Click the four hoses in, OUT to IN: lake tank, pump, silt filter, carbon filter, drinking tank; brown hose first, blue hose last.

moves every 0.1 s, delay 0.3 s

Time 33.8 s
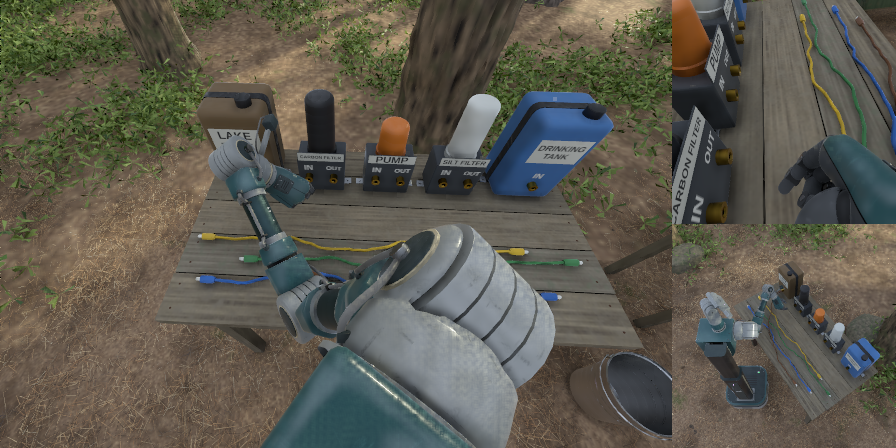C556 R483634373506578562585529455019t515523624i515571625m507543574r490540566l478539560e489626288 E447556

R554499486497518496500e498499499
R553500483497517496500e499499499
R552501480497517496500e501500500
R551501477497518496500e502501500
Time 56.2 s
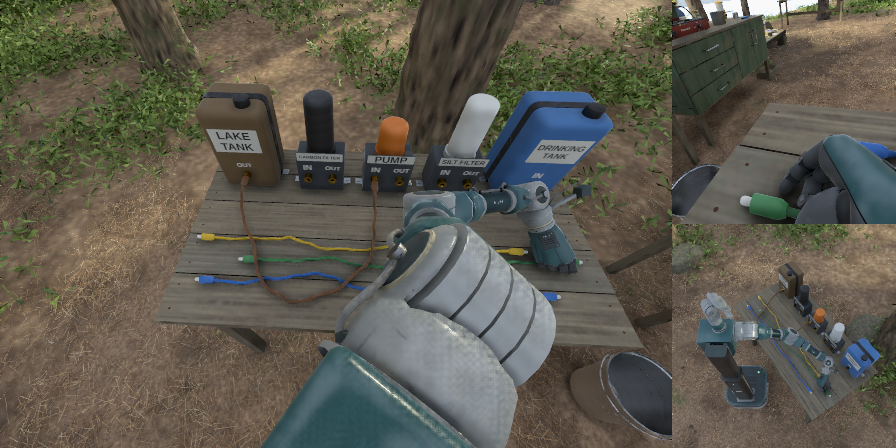C556 R653662331568573498497500400020t515522624i515571625m506543574r490540566l479539559e546607328 E447556

Rt499505500i500495500
Rt499505500i500494500
Rt499506500i501494500
Rt499506500i501494500
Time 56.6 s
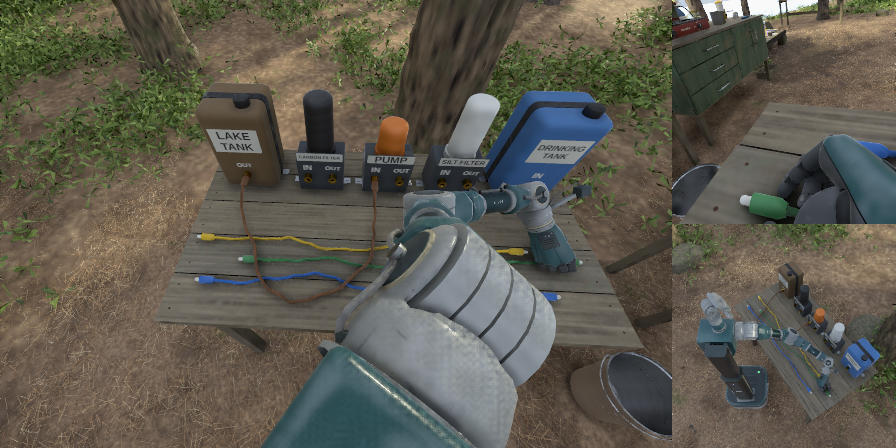C556 R653662331568573498497500400012t516528625i515565626m506543574r490540566l479539559e546607328 E447556

Rt499507498i501494498
Rt501519493i503482493m500500498r500501498l500500498
Rt502530487i505472486m500500497r500500497
Rt501526490i504477490l501500497
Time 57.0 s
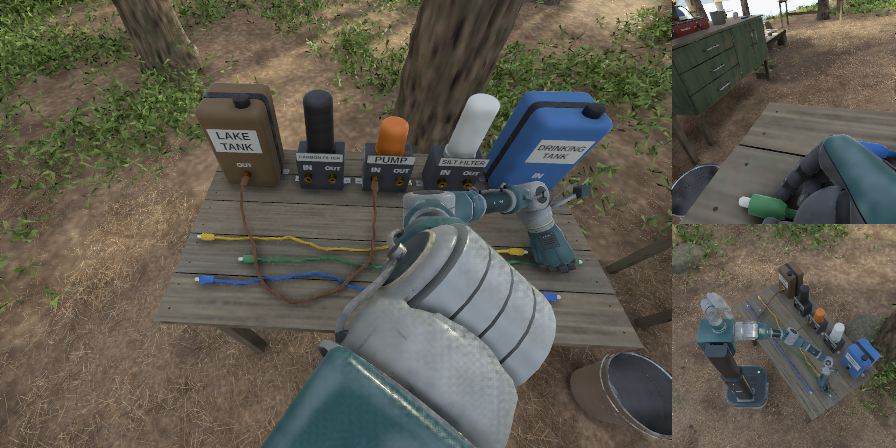C556 R653662331568573498497500400007t516530626i516561626m506543574r490540566l479539559e546607328 E447556

Rt500516494i502485494m500500497r500500497l501501497
Rt500515495i501486495m500500497r500500497
Rm500500497l501501498
Rm500500497r500500497l500500498
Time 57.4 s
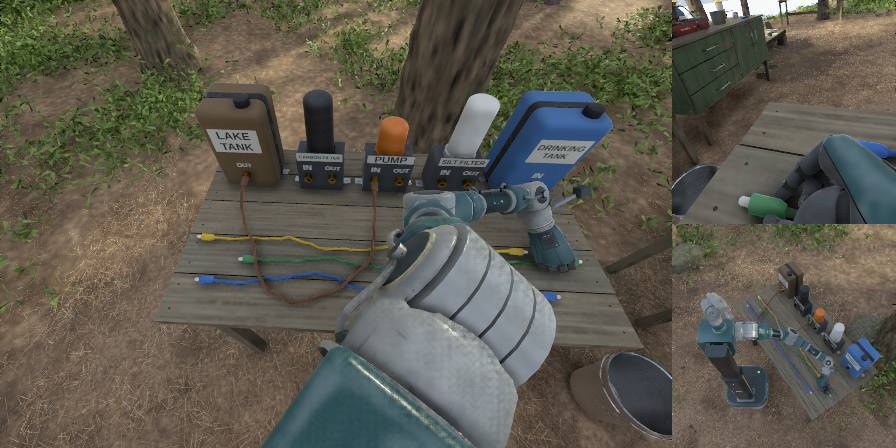C556 R653662331568574498497500400004t517532625i518560626m506544571r490540563l479539557e546607328 E447556

hold
Rm500500497r500501497l500500498
hold
R498499499m500500497r500501498l500501498
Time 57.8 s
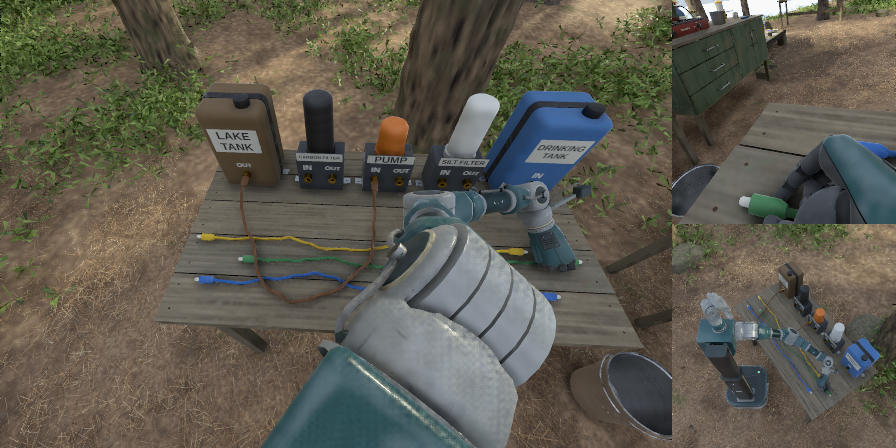C556 R653662331568574498497500400005t516532624i516560625m506544567r490540559l479540553e546607328 E447556

hold
R498499499
Rm500501498r500501499l500501499
hold
R499498499e503503496
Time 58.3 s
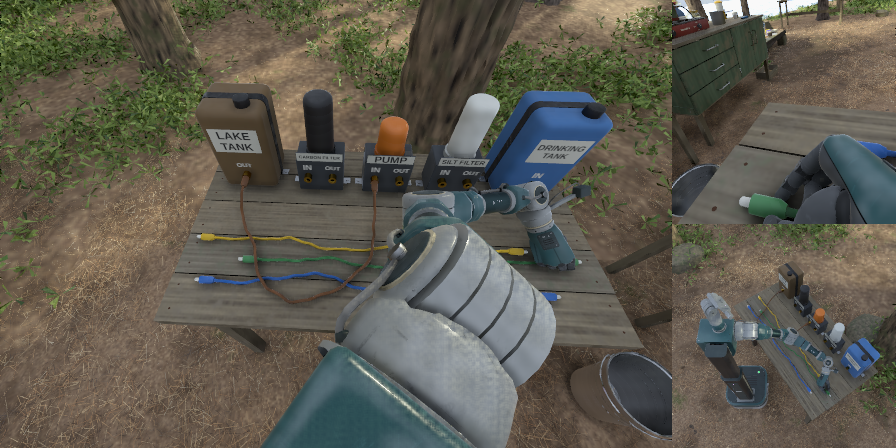C556 R653662331568574498497500400005t516532624i516560625m506544564r490541557l478541551e546607328 E447556

R499492499r499501499e501504496
R499483498e499503497
R499472499e496498503
R496465499
R487458501
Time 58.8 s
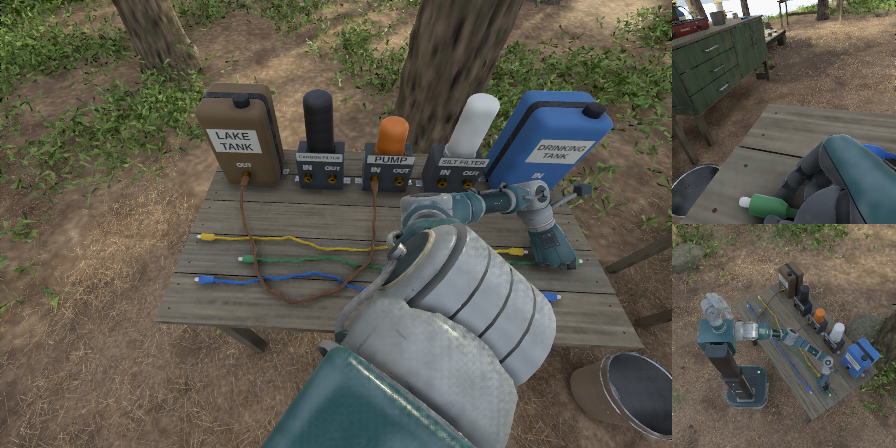C556 R653659330568573498497500400006t516532624i516560625m506545563r490542556l478542551e545608328 E447556

R475456502
R460464503t502516495i503484494r500501500
R450475504500500500500t502519493i503481492
R444487506t503523492i504478491e450498503
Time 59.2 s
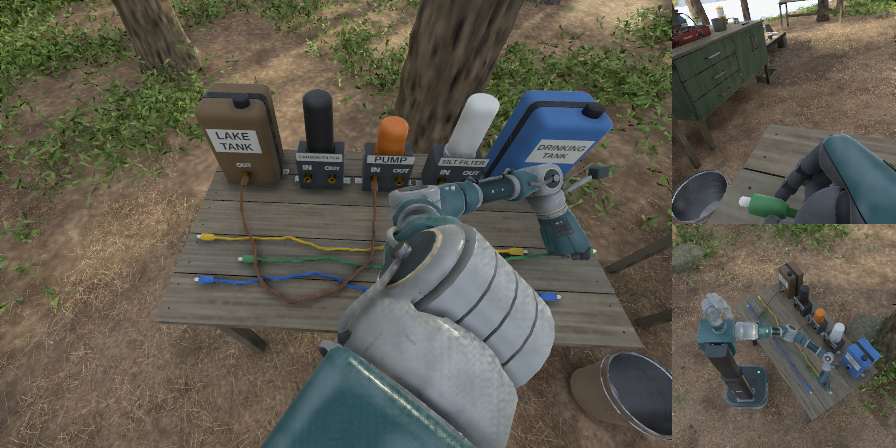C556 R648643331568574498497500400006t516532624i516560625m506545563r489542556l478542550e536606332 E447556

R443494508t503526490i505475489
R443499513t503529488i505473487
R446501516500499500500t503531486i506470485
R454502516501494501500
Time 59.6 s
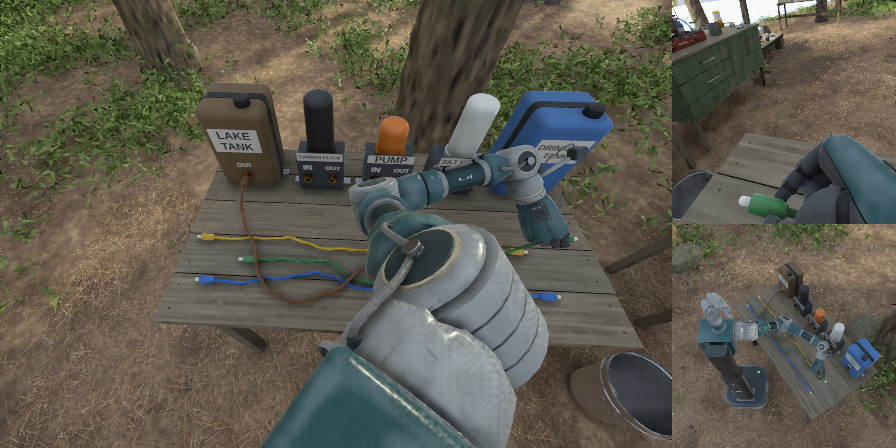C556 R626636334568574499498500400005t516532624i516560625m506545563r490543556l478542550e516605333 E447556

R463503514502488502500t503528488i505473487e462497489
R474503511503483503500t503529487i505471486
R482502508503481504500t502522492i504478491
R486502506503480504500t501514496i502486495r500500499e475496490
